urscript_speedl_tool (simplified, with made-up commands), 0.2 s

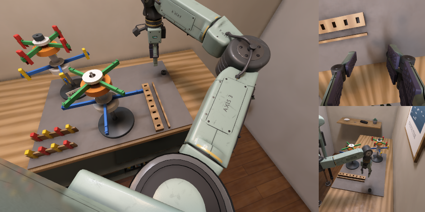R -22 371 558, 0 100 -1, -11 1 99, 55. Base. Camera 539, 0 81 59, 100 0 0

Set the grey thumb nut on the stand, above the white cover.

speedl(in_tool([-0.124, 0.144, 0.148, 0.00, 0.00, -0.39]), a=5)
rq_move(138)
set_base([0.000, 0.000, 0.00])
